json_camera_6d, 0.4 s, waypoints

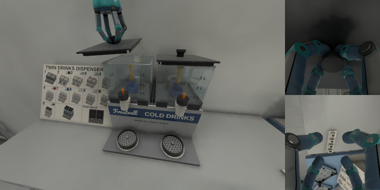R 296 53 117, 21 73 65, 72 -57 40, 42, tips 0 -28 123, 28 0 123, 0 28 123, -28 0 123. L -100 -195 338, 6 83 55, 80 -37 48, 17, tips 0 15 119, 14 0 119, 0 -16 120, -16 0 120. Base. Head 30 30. Camera 1121, 0 -87 -50
{"right": {"position": [0.296, 0.053, 0.117], "rotation": [-0.659, -0.388, 0.645, 0.722, -0.567, 0.397], "gripper": 0.042, "thumb": [0.000, -0.028, 0.123], "index": [0.028, 0.000, 0.123], "middle": [0.000, 0.028, 0.123], "ring": [-0.028, 0.000, 0.123]}, "left": {"position": [-0.100, -0.195, 0.338], "rotation": [-0.601, -0.408, 0.687, 0.797, -0.371, 0.477], "gripper": 0.017, "thumb": [0.000, 0.015, 0.119], "index": [0.014, 0.000, 0.119], "middle": [0.000, -0.016, 0.120], "ring": [-0.016, 0.000, 0.120]}, "base": [0.000, 0.000, 0.000], "head": [0.531, 0.525]}

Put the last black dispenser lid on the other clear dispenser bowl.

{"right": {"position": [0.296, 0.053, 0.117], "rotation": [-0.659, -0.388, 0.645, 0.722, -0.567, 0.397], "gripper": 0.043, "thumb": [0.000, -0.028, 0.123], "index": [0.027, 0.000, 0.123], "middle": [0.000, 0.028, 0.123], "ring": [-0.028, 0.000, 0.123]}, "left": {"position": [-0.044, -0.198, 0.350], "rotation": [-0.601, -0.408, 0.687, 0.796, -0.380, 0.471], "gripper": 0.002, "thumb": [0.000, -0.009, 0.102], "index": [-0.018, 0.002, 0.093], "middle": [-0.002, 0.019, 0.088], "ring": [0.019, 0.001, 0.090]}, "base": [0.000, 0.000, 0.001], "head": [0.531, 0.525]}
